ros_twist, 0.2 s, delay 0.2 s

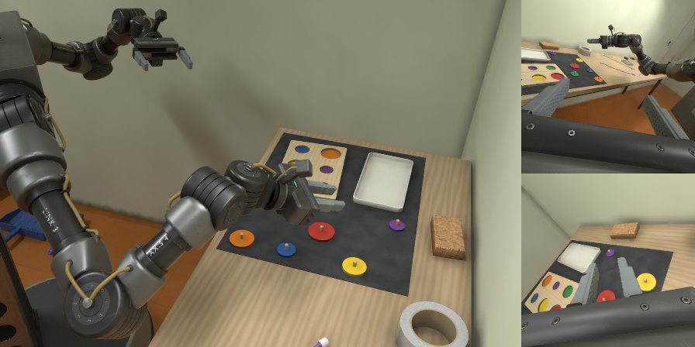R 581 -549 170, 92 -3 -40, -13 -96 -23, 30. L 451 53 232, 1 -100 -10, -99 -3 16, 110. Camera 110 -1174 778, 37 73 -58, 90 -44 1

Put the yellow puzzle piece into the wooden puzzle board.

right_twist: {linear: {x: 0.039, y: -0.044, z: -0.087}, angular: {x: 0.07, y: 0.65, z: -0.21}}
right_gripper: {position: 0.030}
left_twist: {linear: {x: 0.000, y: 0.000, z: 0.000}, angular: {x: 0.00, y: 0.00, z: 0.00}}
left_gripper: {position: 0.110}
